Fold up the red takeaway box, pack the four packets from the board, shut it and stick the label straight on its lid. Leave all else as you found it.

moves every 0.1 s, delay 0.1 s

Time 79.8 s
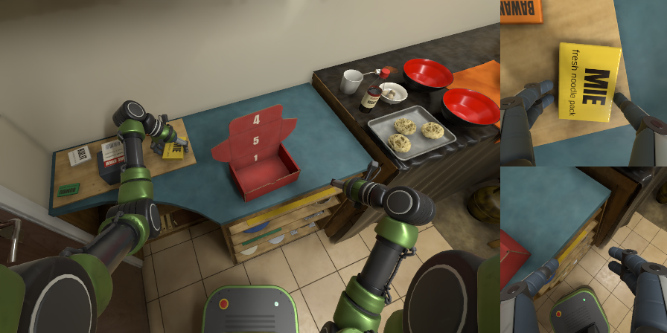C557 R577661334521585549592500461073t500454646i512544647m488544646e547656232 L422687391498599516600502501085t500551645i512449647m488449647e429639299 E500557

Lm500505500
Li500505500m500505500
Li500505499m500505498
Li500505497m500505496
Li500505495m500500501
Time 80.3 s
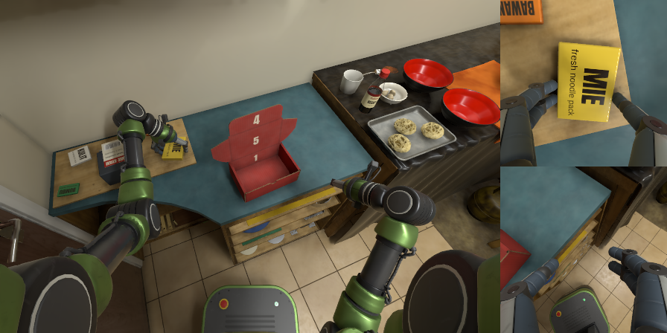C557 R577661334521585549592500461073t500454646i512544647m488544646e547656232 L422687391498599516600502501078t500551645i512455646m488456646e429639299 E500557

Lt500496500i500501501m500501501
Lt500492500i500502502m500504501
Lt500491500i500504503m500506500
Li500507500m500507499
hold
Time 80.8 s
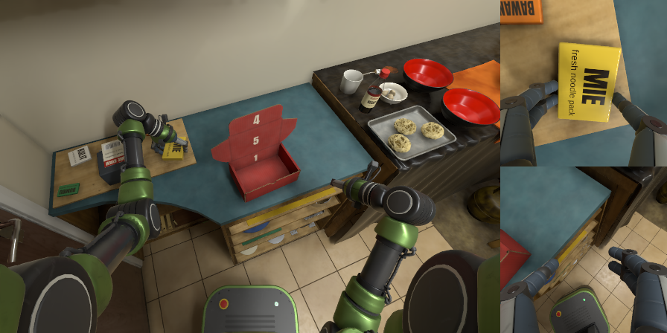C557 R577661334521585549592500461073t500454646i512544647m488544646e547656232 L422687391498599516600502501076t500550645i512457646m488457646e429639299 E500557

hold
L500495499m500506499
L501491499
L500483499
L503479497500500501500
L516482484499500503500
L532489469499501506500
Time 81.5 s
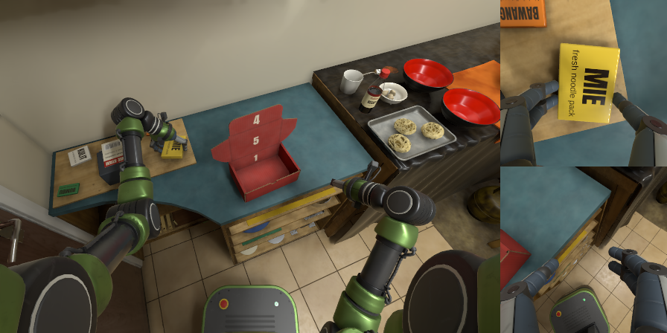C557 R577661334521585549592500461073t500454646i512544647m488544646e547656232 L422682390497599516600503501076t500550645i512457646m488457645e429639298 E500557

L545495455499501507500
L549496448499500508500
L548494445499499508500
L546492444500499507500
L544489443500498506500
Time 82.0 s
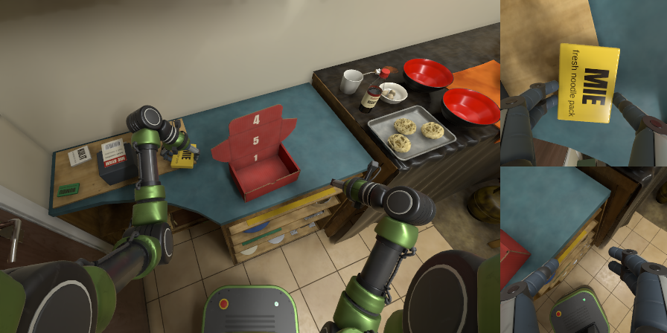C557 R577661334521585549592500461073t500454646i512544647m488544646e547656232 L438680373487598515599513501076t500550645i512457646m488457645e440650281 E500557

L542487442501497506500
L540485441501496505500
L539483441502496505500
L538481441502495503500
L538480442502495503500
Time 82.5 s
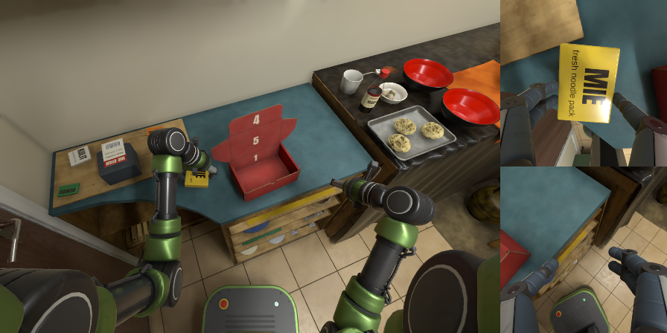C557 R577662334521585549592500461073t500454646i512544647m488544646e547656232 L455675350479596516598521505076t500550645i512457646m488457645e445655261 E500557

L538478443503493501500
L541478445503493499500
L545478450504491497500
L551480457504491494500
L558485472504490492500
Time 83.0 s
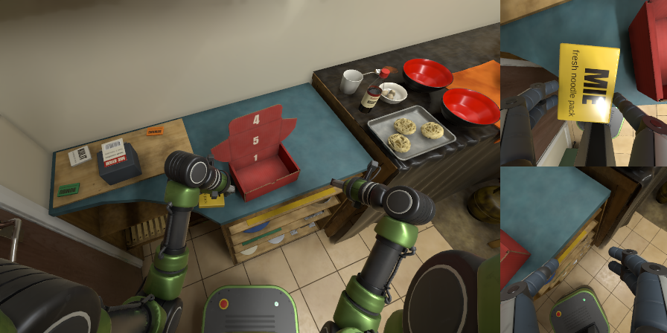C557 R577662334521585549592500461073t500454646i512544647m488544646e547656233 L471666329477596518597521516076t500550645i512457646m488457645e444657247 E500557

L563490486503490490500
L566496503501490490500
L565501517500491490500
L561504530500492491500
L556506540499493492500
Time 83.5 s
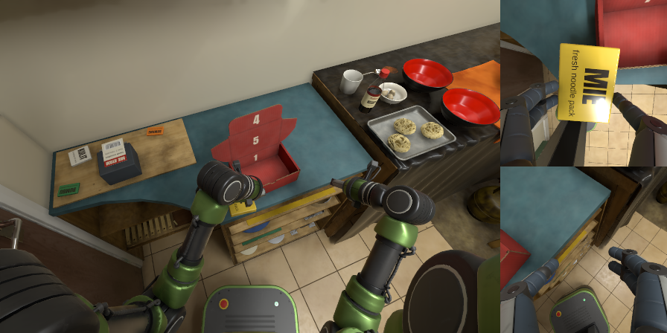C557 R577662334521585549592500461073t500454646i512544647m488544646e547656233 L496664327486597518595509529076t500550645i512457646m488457645e449656254 E500557

L548506549499493494500
L540505556498493495500
L528504562498492497500
L516504565498492498500
L503511557
